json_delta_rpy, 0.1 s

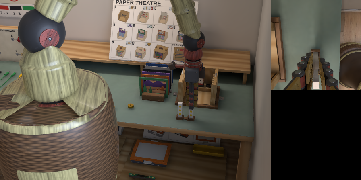R 311 -468 879, 0 0 -100, -97 24 0, 11. Base. Camera -913 -274 1708, 85 2 -52, -1 -100 -5

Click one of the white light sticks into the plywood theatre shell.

{"arm": {"position": {"x": 0.0, "y": -0.1, "z": 4.0}, "grip": 0.00}}
